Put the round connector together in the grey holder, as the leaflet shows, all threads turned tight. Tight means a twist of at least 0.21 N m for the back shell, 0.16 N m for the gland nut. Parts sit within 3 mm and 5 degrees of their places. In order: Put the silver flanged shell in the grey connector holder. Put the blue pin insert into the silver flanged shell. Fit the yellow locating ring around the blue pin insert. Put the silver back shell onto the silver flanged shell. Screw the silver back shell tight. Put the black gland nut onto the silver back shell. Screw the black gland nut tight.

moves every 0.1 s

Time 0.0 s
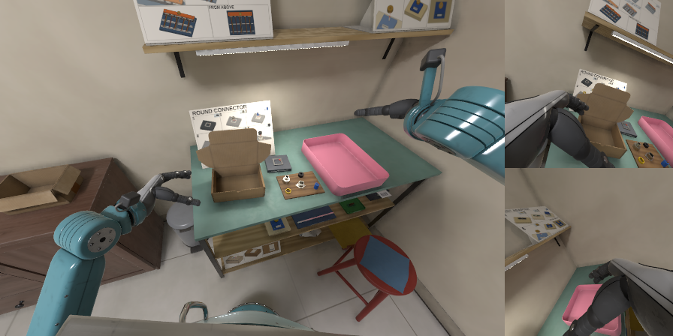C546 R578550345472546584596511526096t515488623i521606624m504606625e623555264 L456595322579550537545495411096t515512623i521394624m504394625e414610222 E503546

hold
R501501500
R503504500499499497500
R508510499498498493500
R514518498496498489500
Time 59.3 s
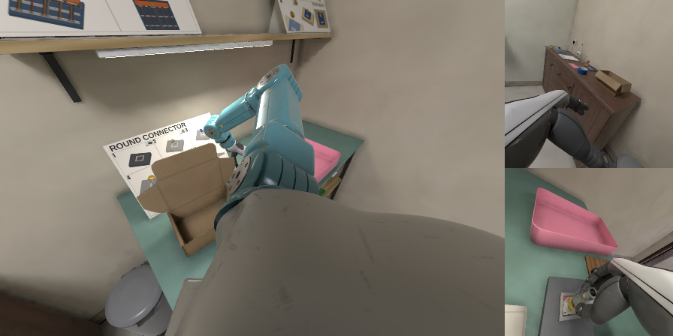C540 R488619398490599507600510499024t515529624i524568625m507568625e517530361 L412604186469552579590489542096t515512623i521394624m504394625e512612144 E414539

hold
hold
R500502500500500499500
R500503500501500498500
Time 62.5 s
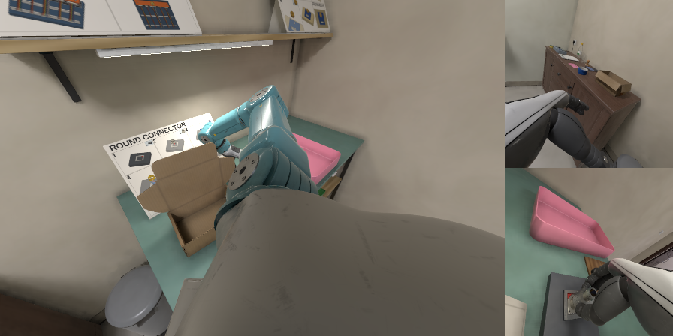C540 R487624399504600502600496499024t516528623i524568625m506567625e510541363 L412604186469552579590489542096t515512623i521394624m504394625e512612144 E414539

hold
R500501500500508500500
R500502501500520500500
R500502501500533500500t503524492i498487496m500489496
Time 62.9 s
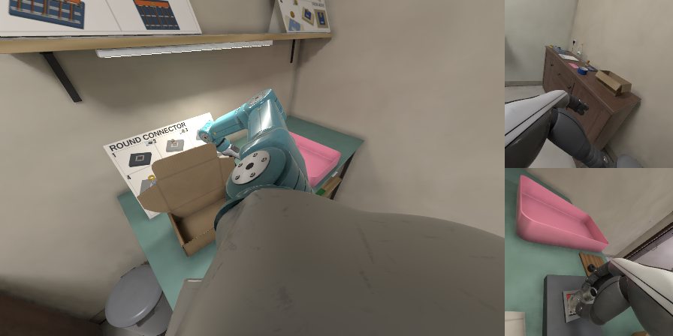C540 R487624399504600501598496479024t515528623i524568625m506567625e509544363 L412604186469552579590489542096t515512623i521394624m504394625e512612144 E414539

R500503501500545500500
R500504501500551500500
R500503501500553500500
R500503501500552500500t502523492m500490496
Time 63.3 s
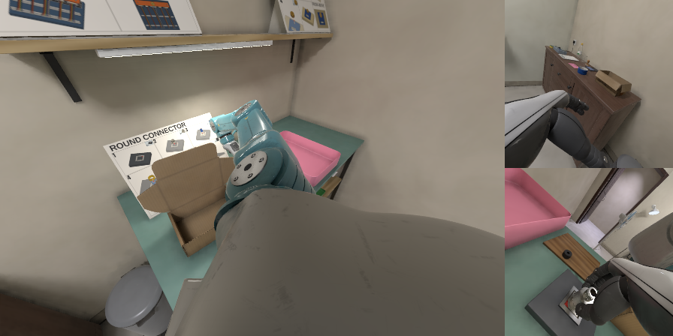C540 R487625399504600498557496418024t516528624i524568625m506567625e500550362 L412604186469552579590489542096t515512623i521394624m504394625e512612144 E414539

R500503501500549500500
R500503500500546500500
R501503499500542500500e498518496
R501503500500539500500t503524492m500489496e520498503
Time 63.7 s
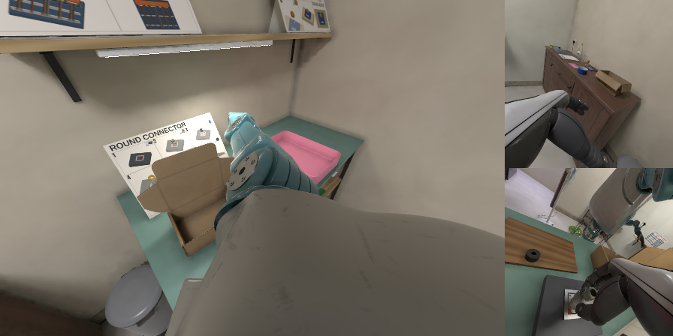C540 R487625399501600496494496400024t515528623i524568625m506567624e494560360 L412604186469552579590489542096t515512623i521394624m504394625e512612143 E414539

R501503501500540500500
R501503501500545500500
R500503500500549500500
R500503500500552500500e533452500
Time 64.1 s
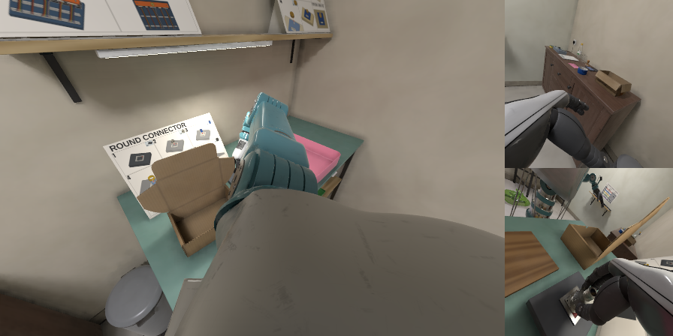C540 R487625399499600496433497426024t516528624i524568625m506567624e510545363 L412604186469552579590489542096t515512623i521394624m504394625e512612144 E414539

R500503500500554501500
R501503500500555501500
R500503500500554500500t501525491i498486496
R499503500500554500500
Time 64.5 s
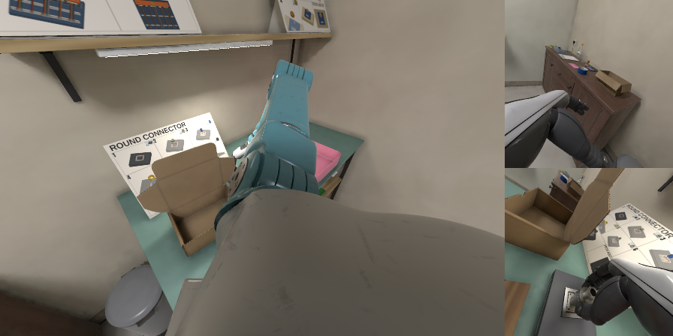C540 R488625399497600499400496497024t516528624i524568625m507567624e522526360 L412604186469552579590489542096t515512623i521394624m504394625e512612144 E414539

R500503499500550501500e532479486
R500503499500540501500
R500503500500531500500
R499502500500527500500
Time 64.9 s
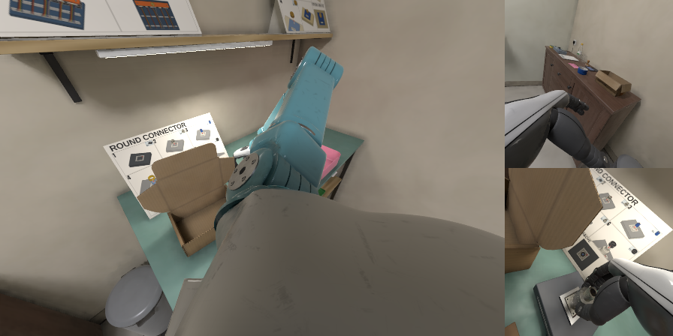C540 R488625399496600501414496551024t516528624i524567625m507567624e534521355 L412604186469552579590489542096t515512623i521394624m504394625e512612144 E414539

R500502500500527500500
R500503499499527500500e546537481
R499503499499524500500
R499503500500514500500
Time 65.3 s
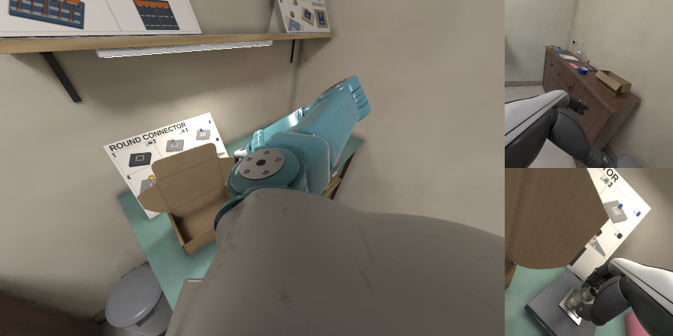C540 R488625398496600502437496578024t515528623i524567625m506567624e552533347 L412604186469552579590489542096t515512623i521394624m504394625e512612144 E414539

R500503500500505500500
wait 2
R500502501t502517495i498491498m500493498
Rt501505499i500497499m500498499
R500501500t500499500i500501500m500501500
R500500500t500499500i500501500m500501500
